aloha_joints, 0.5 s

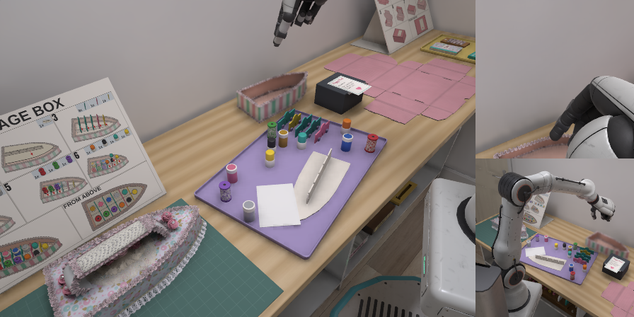R joints 31 7 104 -29 32 55, 627 -338 257, 37 11 -92, 32 -95 2, 26, tips 21 33 176, 22 98 178, 9 61 105, -15 57 94, -31 56 84. Torso joints 485. Base. Camera 327 534 570, 36 -68 -64, -90 -42 -5
[0.538, 0.122, 1.823, -0.514, 0.558, 0.964, 0.19, 0.021, 0.033, 0.176, 0.022, 0.098, 0.178, 0.009, 0.061, 0.105, -0.015, 0.057, 0.094, -0.031, 0.056, 0.084, 0.485, 0.000, 0.000, 0.000]

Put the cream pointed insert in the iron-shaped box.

[0.327, 0.080, 1.863, -1.038, 0.990, 1.544, 0.17, 0.021, 0.035, 0.177, 0.021, 0.098, 0.178, 0.009, 0.062, 0.106, -0.014, 0.057, 0.094, -0.030, 0.056, 0.084, 0.485, 0.000, 0.000, 0.000]
